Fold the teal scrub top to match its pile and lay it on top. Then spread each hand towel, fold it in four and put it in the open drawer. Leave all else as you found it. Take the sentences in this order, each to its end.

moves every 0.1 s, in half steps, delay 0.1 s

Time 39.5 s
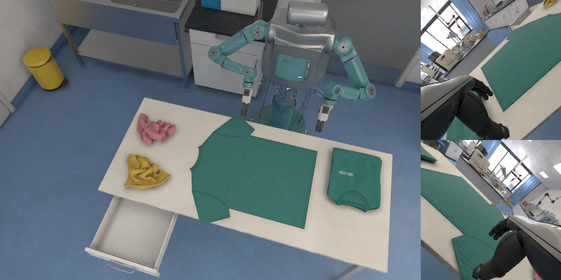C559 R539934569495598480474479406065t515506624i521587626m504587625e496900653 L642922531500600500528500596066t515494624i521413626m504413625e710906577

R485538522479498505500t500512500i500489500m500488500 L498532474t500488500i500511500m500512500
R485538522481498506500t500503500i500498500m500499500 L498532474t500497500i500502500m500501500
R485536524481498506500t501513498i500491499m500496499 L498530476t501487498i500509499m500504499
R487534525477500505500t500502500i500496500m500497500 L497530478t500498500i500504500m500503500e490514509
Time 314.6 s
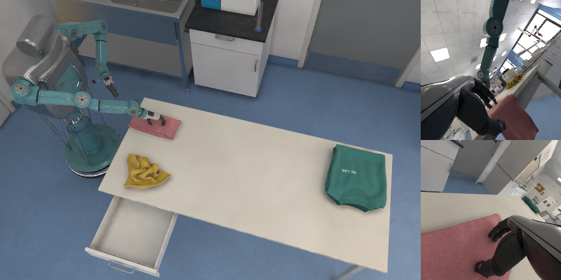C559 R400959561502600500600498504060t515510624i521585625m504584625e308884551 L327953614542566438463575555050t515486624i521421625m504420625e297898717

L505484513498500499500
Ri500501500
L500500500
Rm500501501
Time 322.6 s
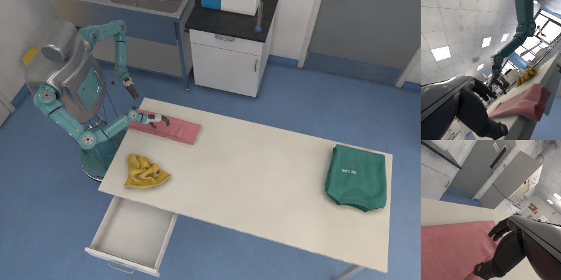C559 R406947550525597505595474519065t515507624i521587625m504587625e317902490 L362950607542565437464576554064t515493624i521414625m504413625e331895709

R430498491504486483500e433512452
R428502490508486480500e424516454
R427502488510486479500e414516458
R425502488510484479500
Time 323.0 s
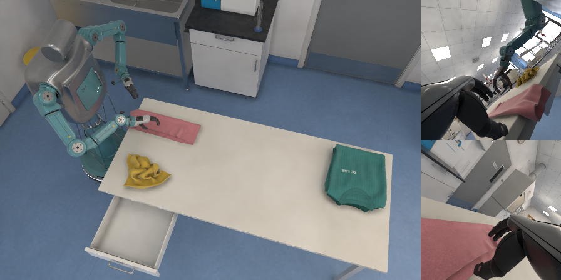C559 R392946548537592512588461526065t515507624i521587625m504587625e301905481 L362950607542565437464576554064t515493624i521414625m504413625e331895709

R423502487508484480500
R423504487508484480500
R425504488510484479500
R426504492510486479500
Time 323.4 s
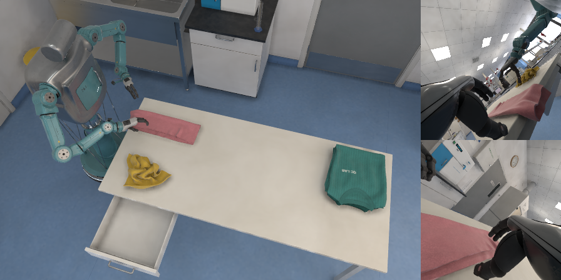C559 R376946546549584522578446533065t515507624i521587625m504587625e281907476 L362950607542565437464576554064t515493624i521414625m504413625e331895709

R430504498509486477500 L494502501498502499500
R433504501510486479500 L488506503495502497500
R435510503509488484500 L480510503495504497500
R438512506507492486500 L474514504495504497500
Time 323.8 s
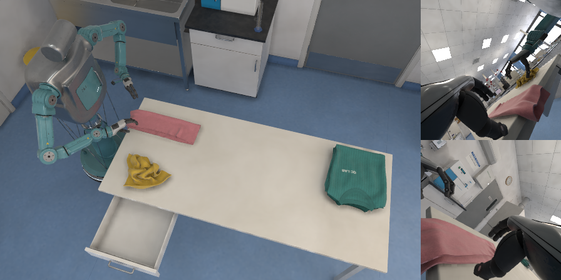C559 R363946546557576532566434536065t515507624i521587625m504587625e264910479 L360950607542563435465578553064t515493624i521414625m504413625e331895709

R440518508507496486500 L468516503495504497500
R440522508507498488500 L468518503495504497500
R442528507507496488500 L472520502495504497500
R446530506507496488500 L478520501495502497500
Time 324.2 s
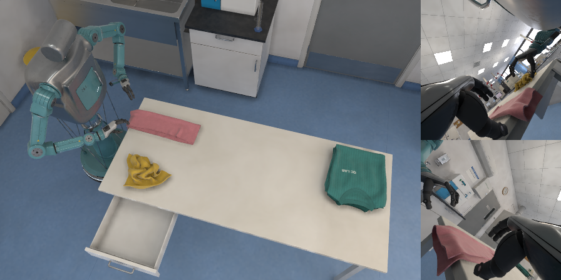C559 R349950548563567539557426535065t515507624i521587625m504587625e240917497 L354954608542559431469580551064t515493624i521414625m504413625e329898707

R454530506507496488500 L485518499495502497500
R461530509507496488500e471510560 L487518499496502499500
R467528510506498490500e481510552 L490520494498504499500
R474528510505498495500e487508540 L492522494498504499500
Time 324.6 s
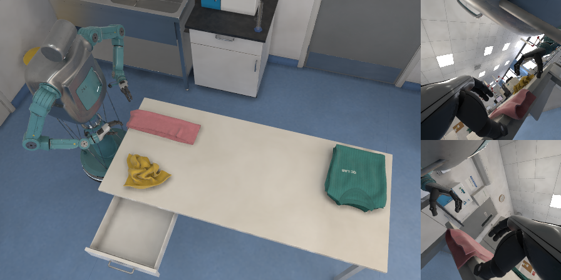C559 R340955549567560544550420533065t515507624i521587625m504587625e234918507 L351957608542556429471583549064t515493624i521414625m504413625e328901706

R478530513503500495500e495508532 L492522492498502499500
R483532514503500495500e501508531 L494524491498502499500
R486534518505500495500 L493524489498502499500
R491534516 L495524489498502499500
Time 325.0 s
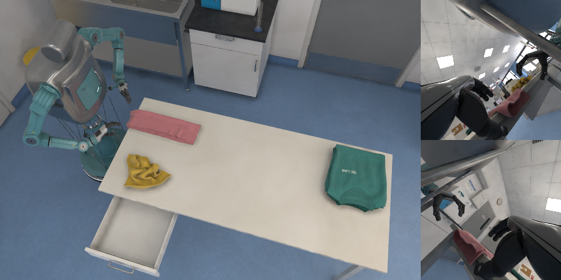C559 R335962552570555546545416531065t515507624i521587625m504587625e232920517 L349962606541554427474584547064t515493624i521414625m504413625e328906702

R496522511501500498500 L498516492
hold
L500500500500500500500
hold
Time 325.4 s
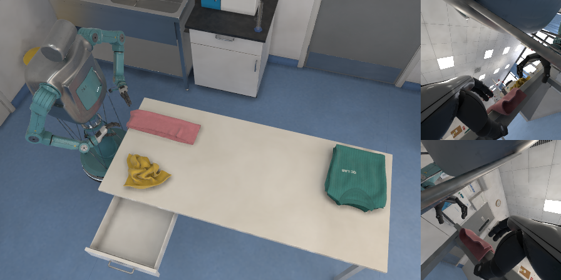C559 R334965554571553547544415529065t515507624i521587625m504587625e233922520 L348965605541553426474585547064t515493624i521414625m504413625e328908700

hold
R526502498502500500500 L509502496
R552502496501500498500 L519502492498500499500
R563502496503500495500 L524502490
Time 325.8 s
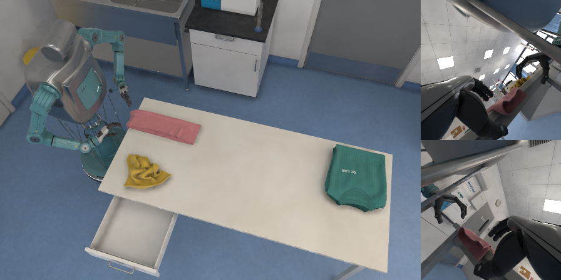C559 R338966554571552547543415529065t515507624i521587625m504587625e235922519 L349965604541553426475585546064t515493624i521414625m504413625e328908700

R557500499 L524502488498500499500
R549500501503500497500 L522500489
R544500502501500498500 L520500489498500499500
R540500505501500498500 L520502489
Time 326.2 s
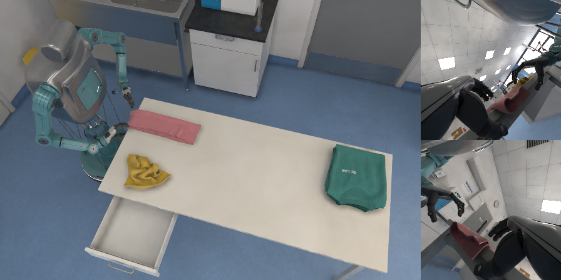C559 R351966554572549549541413527065t515507624i521587625m504587625e247928519 L355965601541551425476586545064t515493624i521414625m504413625e330910697

R538500506501500498500 L518502490498500499500
R533498509501500498500 L518502490
R525498511 L516500490498500499500
R516500517 L516500490
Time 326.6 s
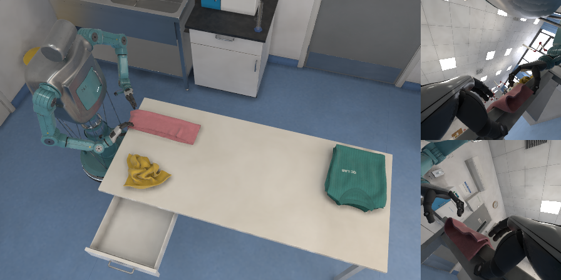C559 R358965556573547549539412526065t515507624i521587625m504587625e253930520 L359965599542549424476587543064t515493624i521414625m504413625e332911695

R509500522 L516500490498500499500
R507498529 L516500490
R505498532 L514500491
R504498528 L514500491
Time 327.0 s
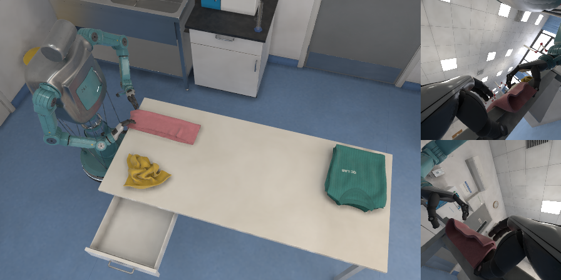C559 R359965562573547549539412526065t515507624i521587625m504587625e255931523 L362965597542548423477588542064t515493624i521414625m504413625e333912693

R503498524 L512500491
R496494519 L512500491
R487490515500502500500 L512500491498500500500
R482486510 L512500489
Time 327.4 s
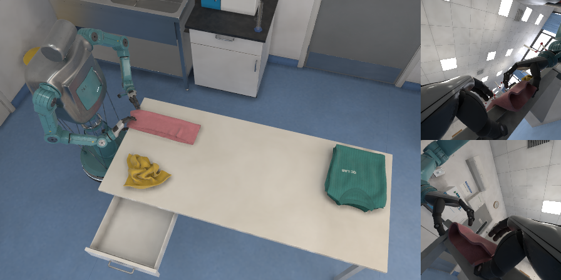C559 R359964566573548549540412526065t515507624i521587625m504587625e253931525 L365965595542548423477588542064t515493624i521414625m504413625e334913691

R485484507500502498500 L510500490500500498500
R491484506500502500500 L510500491
R497484503500502502500 L508500492
R498486500499502502500 L505500495
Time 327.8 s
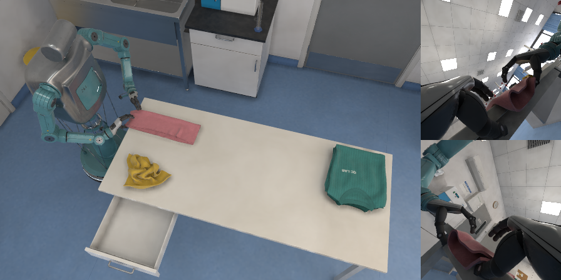C559 R357961567574548547540412526065t515507624i521587625m504587625e250930526 L367965593542547423478588542064t515493624i521414625m504413625e335914690

R500484500499502502500 L501500498498500500500
R500482502499502502500
R500484502499502502500e492498500
Re495500503
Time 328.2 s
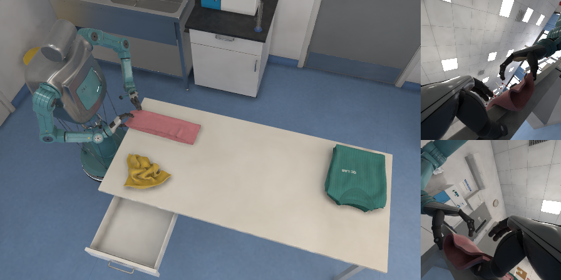C559 R357957567574550546542413526065t515507624i521587625m504587625e248929525 L367965593542547422478588541064t515493624i521414625m504413625e335914689

hold
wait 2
R500498500t500506500i500494500m500495500
R498498499
R498498499500502500500t500506500i500494500m500495500
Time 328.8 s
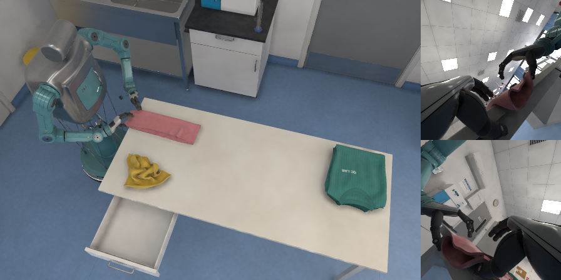C559 R357957567574550545543413526063t515508624i521586625m504586625e247929525 L367965593542547422478588541064t515493624i521414625m504413625e335914689

R500500498t500505500i500495500m500495500
R500500498500504500500t500504500i500495500m500495500
R500500498500506500500t500504500i500495500m500495500
R500500498500506500500t500504500i500495500m500495500 L501500496
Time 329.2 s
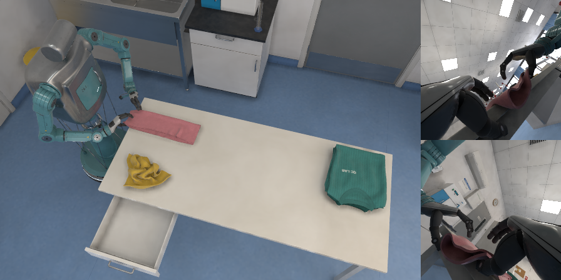C559 R356957567574550544543413525049t515515624i521578625m504579625e247929526 L367965593542547422478588541064t515493624i521414625m504413625e335914689

R500500498500504500500t500504500i500496500m500495500 L502500491
R498500499500504500500t500504500i500496500m500495500 L505500487
R498500499500506500500t500504500i500496500m500495500 L505500485
Rt500504500i500496500m500495500 L500500482
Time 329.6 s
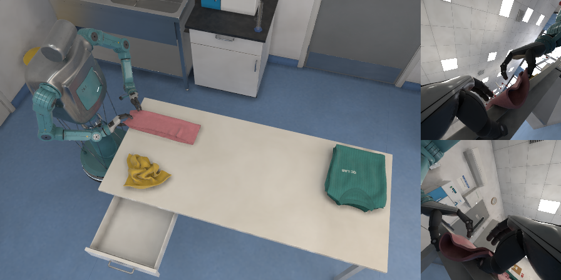C559 R356957566576550542544413524039t515519624i521573625m504573625e245928528 L367965591542547422478588541064t515493624i521414625m504413625e336915688

R500500498500504500500t500504500i500496500m500495500 L497498476
R500502498500506500500t500504500i500496500m500495500 L493498471
R500502498t500504500i500496500m500495500 L491498471
R500502498t500504500i500496500m500495500 L491498478
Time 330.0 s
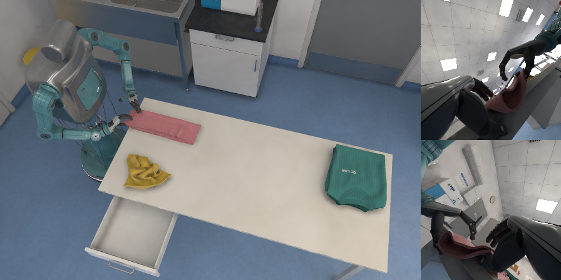C559 R356957566578550538545413522028t515524624i521567625m504566625e244928531 L367965586542547422478588541064t515493624i521414625m504413625e336917685

R500504498t500505500i500496500m500495500 L492498483
R500506498t500505500i500496500m500495500 L492498492
R500504498t500505500i500496500m500495500 L489494498
R500504498t499505500i500496500m500495500 L486492503
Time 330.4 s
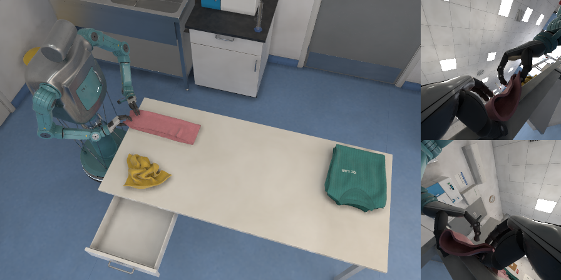C559 R356958565578550538545413522017t516529624i521562625m504560626e244928531 L365965583542547422478588541064t515493624i521414625m504413625e335918684

R498504499t499505500i500496500m500494500 L484490504
R498504499t500505500i500496500m500494500 L486490503
R498504499t500505500i500495500m500494500 L490488502
R498502500t500505500i500495500m500494500 L494488501502500500500
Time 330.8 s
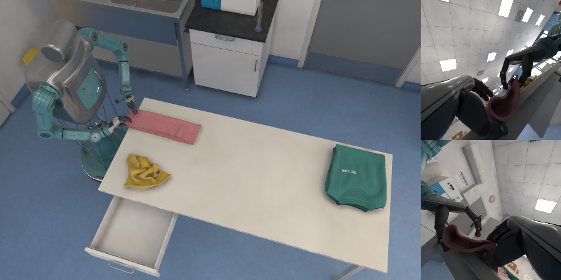C559 R355959565578550538545413522007t515534625i521558625m504554626e244928531 L362963583542547423477588541064t515493624i521414625m504413625e334917686

Rt500506500i500495500m500493499 L498486500502498501500
Ri500494499 L499486502502498501500
Rt501504499i500493499 L499484502502498501500
Ri500492498m501496498 L500484500502498501500
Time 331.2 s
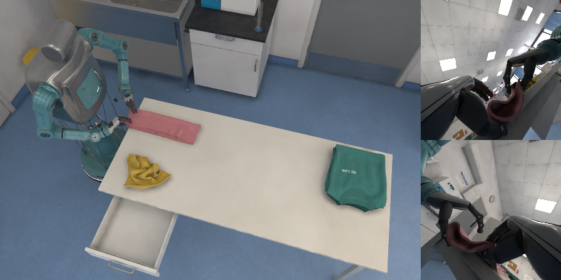C559 R355959565578550538545413522004t515534626i521555626m503551627e244928531 L361960584543549424476587542064t515493624i521414625m504413625e333916689

Rt501506498 L500484498502498501500
Rt502522494i499490496m501492496 L500490500
Rt503535487i497483492m501488494
Rt505543480i497477488m501485491 L500498500
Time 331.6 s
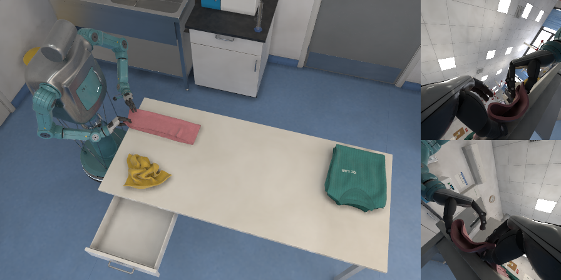C559 R355959565578550538545413522002t515534626i522552626m504550627e244928531 L361957584543550425475587544065t515493624i521414625m504413625e333915690

hold
hold
R500498500i497476487
hold
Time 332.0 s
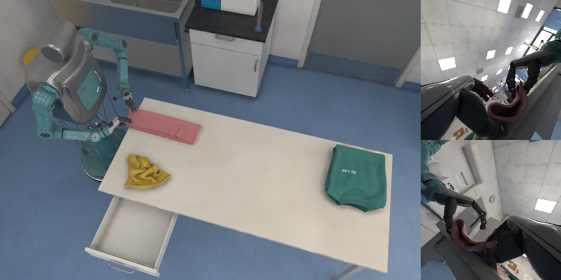C559 R355959565578550538545413522001t514535626i521552626m505551627e244928531 L361957584543550425475587543065t515493624i521414625m504413625e333915690

R500500500
hold
R500500500500502500500 Lt500495500i500506500m500504500
Lt500494500m500505500
L499502502i500506500
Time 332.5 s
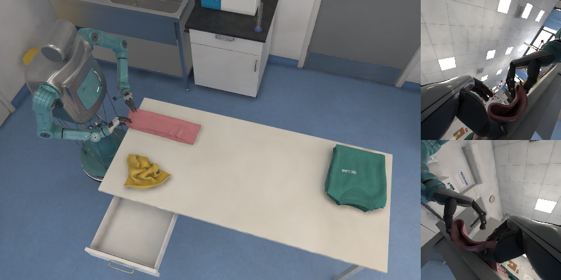C559 R355959565578550538545413522001t515535626i521552626m505551627e244928531 L361957584543550425475587543063t515492624i521415625m504414625e333915690

L499502504500498500500t500496500i500505500m500505500
L499502504500496500500t500496500i500505500m500505500
L499500504500494500500t500496500i500505500
L499502504t500496500i500504500m500504500
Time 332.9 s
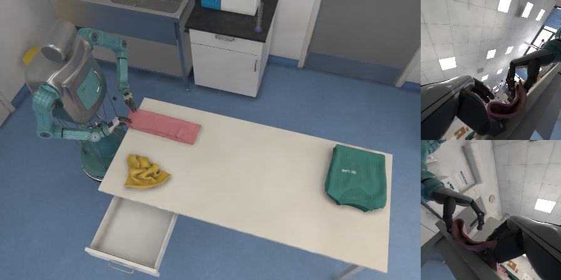C559 R355959565578550537545413522001t515535626i521552626m505551627e244928532 L361957584544550425475587543050t515486624i521423625m504421625e332915690

L499502504500496500500t500496500i500504500m500504500
L499502502500496500500t500496500i500504500m500504500
L497502503500494500500t500496500i500504500m500504500
L499502504t500496500i500504500m500504500
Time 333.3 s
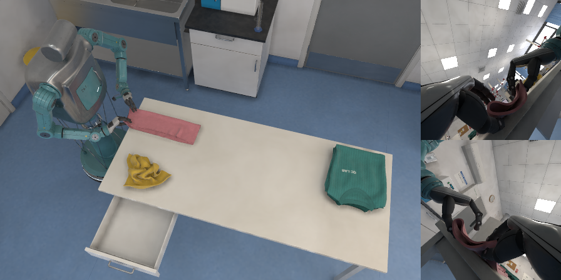C559 R355959565578550537545413522001t515535626i521552626m505551627e244928532 L361958585547550427473587542039t515481624i521428625m504426625e330916691

L499502504t500496500i500504500m500504500
L499502504t500495500i500504500m500504500
L499502504t500495500i500504500m500504500
L499502504t500495500i500504501m500504501
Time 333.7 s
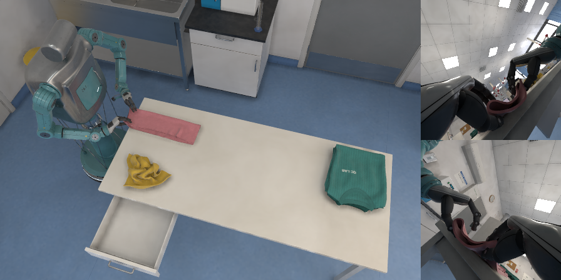C559 R355959565578550537545413522001t515535626i521552626m505551627e244928532 L361958586548550428473587542029t515476625i521433625m504431625e330916691

Lt500495500i500504501m500504501
L499504502t500495500i500505500m500505500
L499504502t500495500i500507500m500506500
L499504502t500495500i500507500m500506500
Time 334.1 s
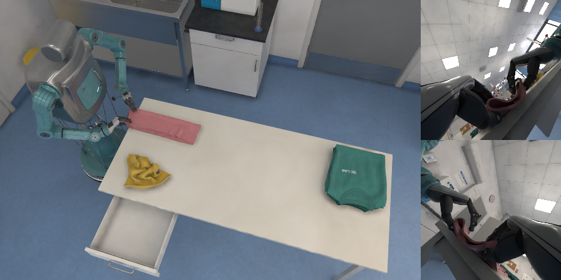C559 R355959565578550537545413522001t515535626i521552626m505551627e244928532 L360959587548550428473587542018t515470625i521439626m504437625e330915691

L499504502t500495500i500507500m500505500
L499504502t500495500i500508500m500506500
L499504502t500495500i500507499m500506500
Lt500494499i500507498m500506499
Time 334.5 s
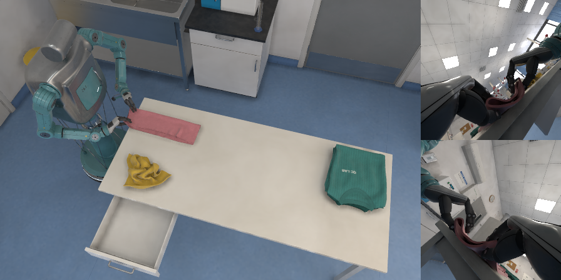C559 R355959565578550537545413522001t515535626i521552626m505551627e244928532 L360959587548550428473587542007t516466625i521446626m504442626e329915691

Lt499492499i500507498m500506499
Lt499496499i500503499m500506499
L500498500i499503499m500506499
Lt500491497i499506498m500503498
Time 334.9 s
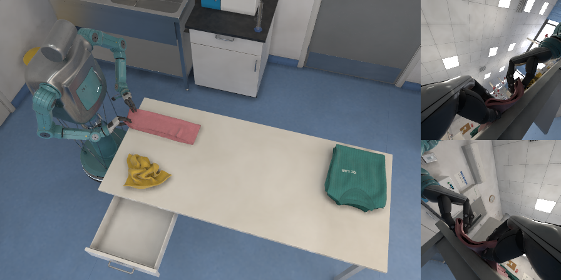C559 R355959565578550537545413522001t515535626i521552626m505551627e244928532 L360960587548550428473587542004t516467626i522448626m504448626e329916691

L500498500t501476492i498513495m500506496
Lt503464485i497521490m501510494
Lt504459481i497525487m501512493
hold
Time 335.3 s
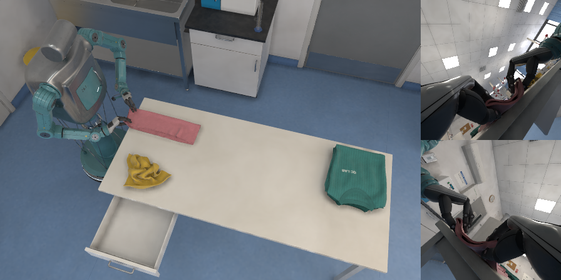C559 R355959565578550538545413522001t515535626i521552626m505551627e244928532 L360959587548550428473587542001t516465625i522449626m505448626e329915691

hold
R502498500 L500498500
R508486498499500502500 L508486498503498503500
R514474497497502507500 L516472496507498504500
R518468496496504509500 L519464494507500504500
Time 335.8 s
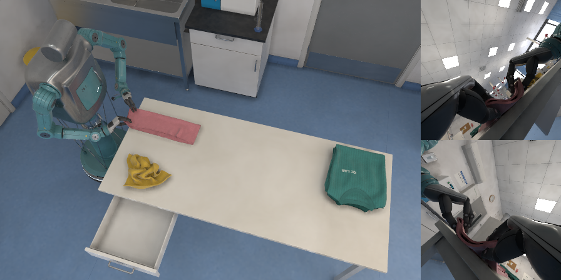C559 R356957565577551537546414522001t515535626i521552626m505551627e244928529 L361957587548552429471586543001t515464625i521449626m504448626e330914693

R519466494496504509500 L521464493507500504500
R523464493496502509500 L525462492507500504500
R525462494496502509500 L525462492510500506500
R527458494494502510500 L529458491510500508500m501512493
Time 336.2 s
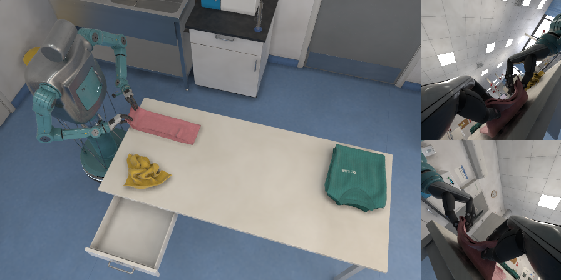C559 R361950563574558534553418524001t515535626i521552626m505550627e247928519 L366950586546557432468582548001t515464625i521449626m504448626e331911695

R529454493494502512500 L531454491512498509500
R531452491495504513500 L533450490512498509500
R532450488493504516500 L534448488512498509500
R534450488493502516500 L536450488514498507500
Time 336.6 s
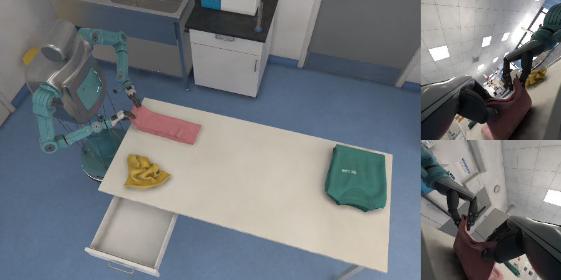C559 R366942562570564530559423525001t515535626i521552626m505550627e257926503 L371942584543565437463576553000t515464625i521449626m502449625e333909697

R536452486493502516500 L536452488514498509500
R536456488493502516500 L536456488515498511500
R534460488493502516500 L537460490515498511500
R532464488493502516500 L535466492514496509500
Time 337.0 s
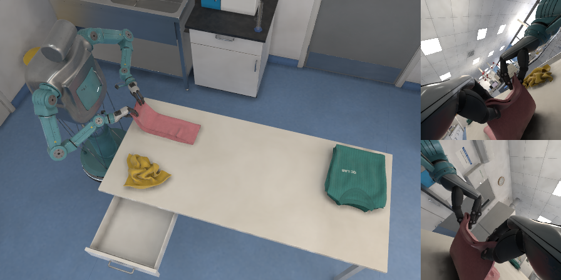C559 R374931559562574525569433528001t515535626i521552626m505550627e279917487 L379931581538574445457567561000t515464626i521449626m502449625e348901694

R533468490493504516500e569466478 L533470492514496509500
R533470490493504516500e566468483 L533474490514496509500
R532472488493504516500 L535476490513496511500
R530476489493504516500 L533478492513496511500
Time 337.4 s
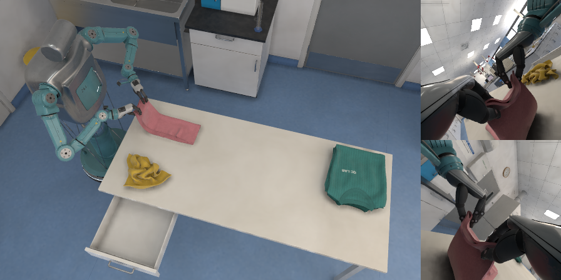C559 R380925558553582521577443529001t514534626i521552625m505550627e293911483 L386925579534582454452558566000t515464626i521449626m502449625e358894690

R529480491495502513500 L529480493514496509500
R517488494496502507500 L520490497
R507494494 L511498502t505460480i497526486m503512493
hold
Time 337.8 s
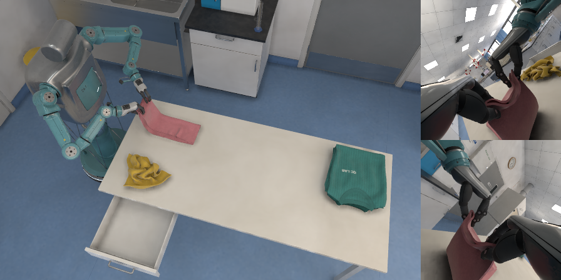C559 R384922556547586517581450530001t514534626i521551625m505550627e299908483 L390921577530586460448551569000t515465626i521449626m502449625e362890687

hold
hold
hold
L503502503 B505500500
B518500500
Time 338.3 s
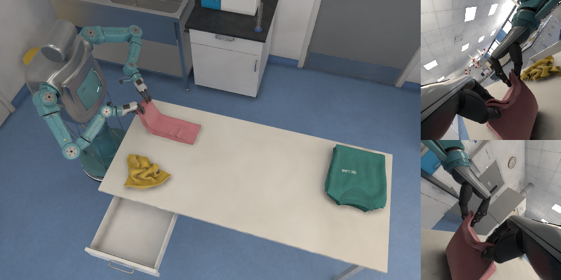C559 R384921556547586517581450530001t514534626i521551625m505550627e299908483 L390921577530586460448551569000t516464626i521449626m502449625e362890687

B534500500
B545500500
B549500500
B544500500
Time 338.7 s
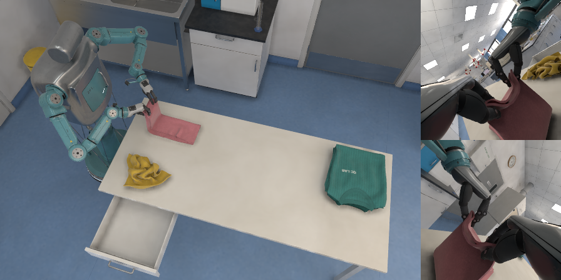C559 R399921552547586517581450530001t514534626i521551625m505550627e317908478 L405921573530586460448551569000t516464626i521449626m502449625e380890682

B532500500
B515500500
hold
hold
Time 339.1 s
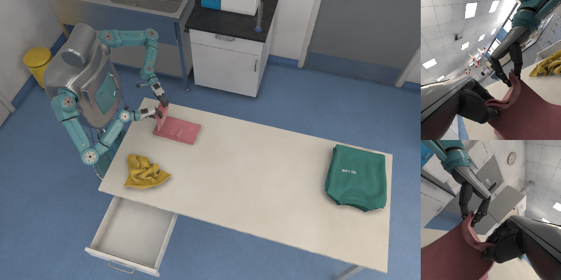C559 R411922548547587517581450530001t514534626i521551625m505550627e325908475 L417921569530586460448550569000t516464626i521449626m502449625e389890679

hold
hold
hold
hold
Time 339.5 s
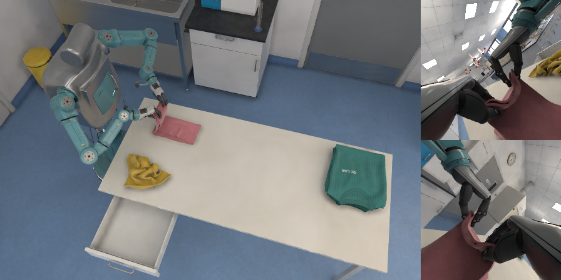C559 R410921549547586517581450530001t514534626i521551625m505550627e325908475 L416921570530586460448551569000t516464626i521449626m502449625e388890679

R500500500500500500500 L500500500500500500500
hold
R503500497 L504502501
R519502494497502507500m500485491 L520506497507498504500
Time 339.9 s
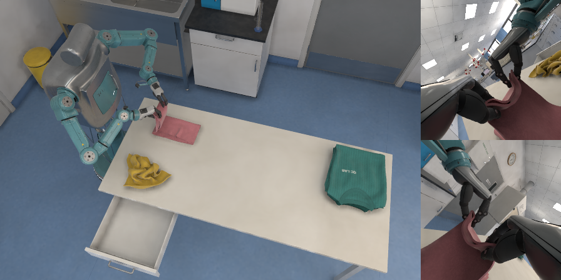C559 R410921549547587517581450530001t514534626i521551625m505550627e325908475 L416921569530586459449551569000t516464626i521449626m502449625e388890679

R538506487495502513500 L539508491512496509500
R548510485494502518500 L552512486515496513500
R547514483494502518500 L553514488517496512500
R545514483494502518500 L551516490517496512500
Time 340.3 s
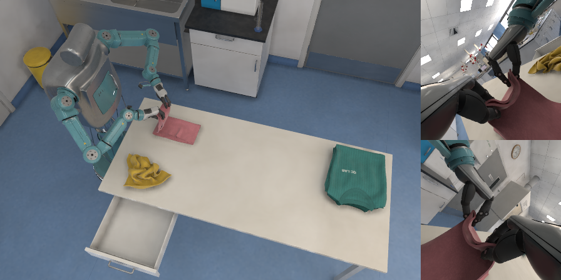C559 R416923547538591514586459531001t514534626i521551625m504550626e333904476 L423923567525591467445541572000t516465626i521449626m502449625e394886673

R547516483492502518500 L551518490517496512500t504460480
R547518483492502518500 L553520490517496512500
R545520481492502518500i498477488 L551524490517496510500
R543522482494504518500 L551526490517496510500e523476458
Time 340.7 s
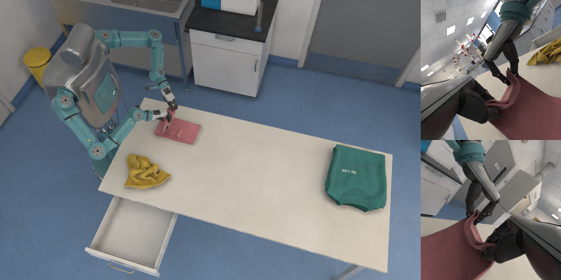C559 R425927544526596509591472532001t514534626i521551625m504549626e342899479 L432926564517596478441528576000t516465626i521449626m502449625e400882664

R545526481493504516500 L552530492515496511500
R545532481493502516500 L552532492515496511500
R545538481493502516500 L552538492514496509500m503512494
R543540482493502516500 L552542492516496509500
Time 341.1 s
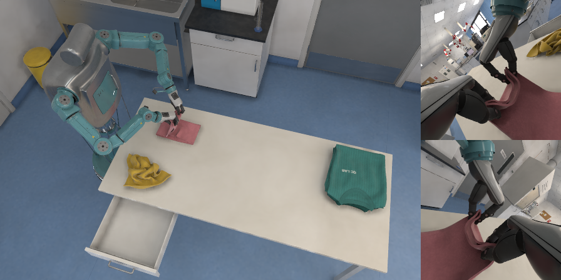C559 R434932541514599505594485532001t514534626i521551625m504550626e349896485 L441932561509599487438516577000t516465626i521449626m502449625e403879654

R543540482493502516500 L550542493516496509500
R541540482493502516500 L548540495516496509500
R537540483493504516500 L546540495516496509500m502512493
R535538484493502512500 L542538496514496507500
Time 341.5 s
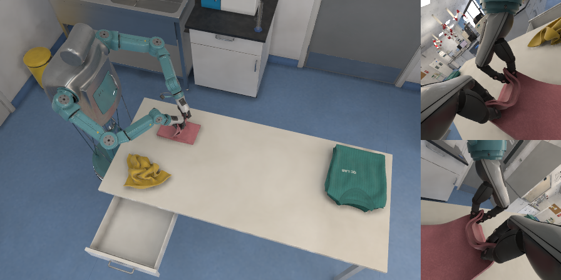C559 R441939539504600502595495532001t514534626i521551625m504550626e355894491 L449939558503600495437505578000t516465626i522450626m503450626e405879645

R533538482494502510500 L541538499512498506500
R533536482496502509500 L541536499510498506500
R531534485496502509500 L539536499510498506500
R529534485494500510500 L537536500511498504500
